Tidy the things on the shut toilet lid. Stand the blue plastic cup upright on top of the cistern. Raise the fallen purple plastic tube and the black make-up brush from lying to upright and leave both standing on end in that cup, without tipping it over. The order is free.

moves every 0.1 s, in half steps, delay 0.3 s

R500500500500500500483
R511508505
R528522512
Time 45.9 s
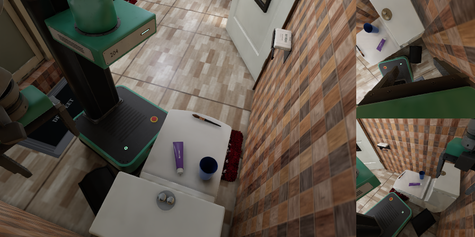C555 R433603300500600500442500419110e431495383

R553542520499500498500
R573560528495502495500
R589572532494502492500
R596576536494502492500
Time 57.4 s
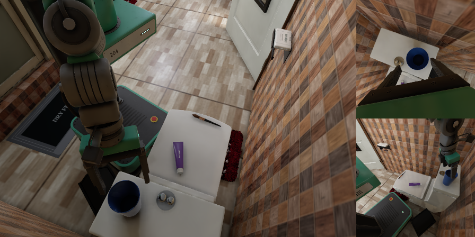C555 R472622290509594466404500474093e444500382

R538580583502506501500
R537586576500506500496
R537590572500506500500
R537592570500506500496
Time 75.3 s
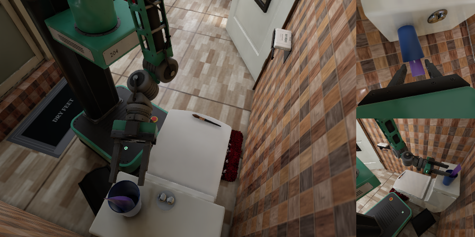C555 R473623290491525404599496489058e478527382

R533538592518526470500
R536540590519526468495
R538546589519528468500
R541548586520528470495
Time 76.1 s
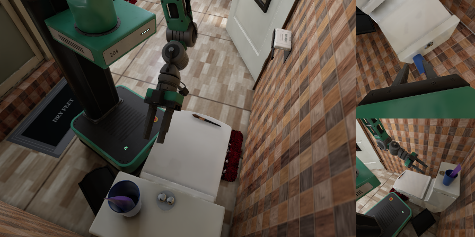C555 R485635326475551417582466454043e487520405

R547560581521526468500
R547560581521526468496
R546560577518526470500
R546562577518526470500
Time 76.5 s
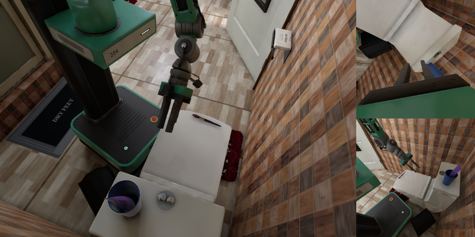C555 R493645342474565428565457437033e489519412

R546564575520526470500
R546564575521526468500
R547566573521526468500
R545568572519526468500
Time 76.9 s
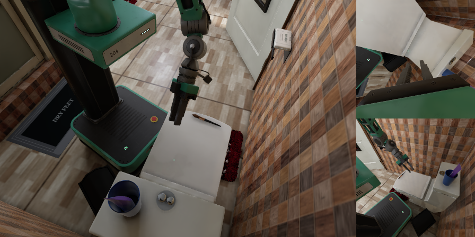C555 R502657357477577441544454423029e491521415

R548566569518526470500
R548566569518526470500
R548568569521526468500
R546570566519524468500
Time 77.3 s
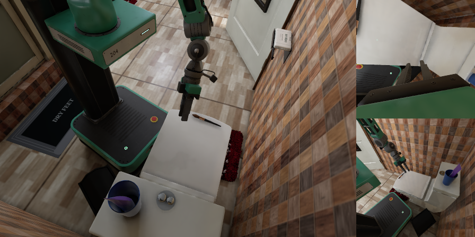C555 R511669371484588455520458412029e493524416

R544570566519526468500
R545570564518524470500
R545570562519524468500e520550501
R546572560519524468500e522554502
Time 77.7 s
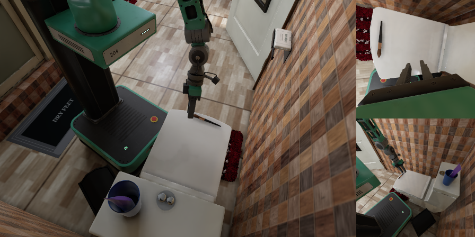C555 R520682384496594467496467406029e495531417

R545574558519526468500
R543576557518526470500
R540574552516522471500
R534570544513518476500
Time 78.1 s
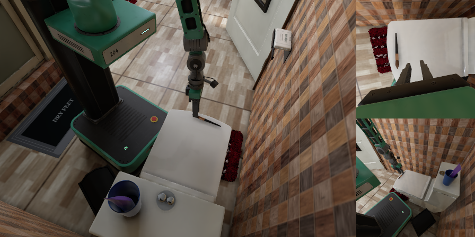C555 R528696396510597478475481405029e499540418

R523558531509510484500
R514540516505504491500
R507522506
R503510503501500498500
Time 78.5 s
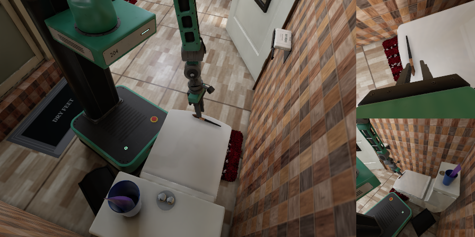C555 R536710406524596485458496409029e501554421

hold
hold
hold
R500520500
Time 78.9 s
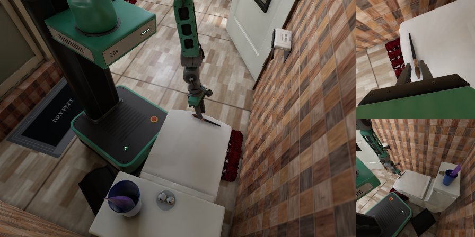C555 R538716408528595486456500410029e502560421

R500538500500500500495
R498544499
R501532498
R500518500
R500508500500500500495
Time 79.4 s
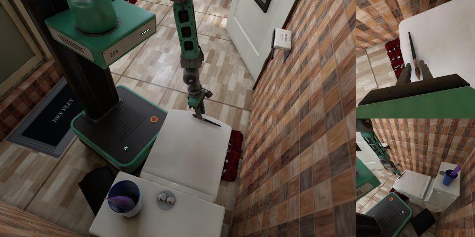C555 R537719409527595486456500410029e502563422

hold
R500500500500500500495
hold
R502500501500500500495
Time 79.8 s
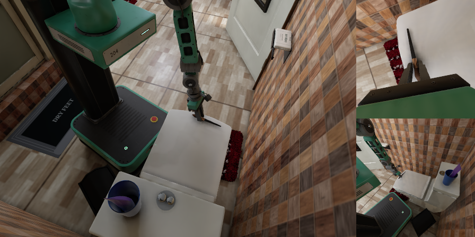C555 R538724408528595486456500410020e502568422

hold
hold
hold
R499482498
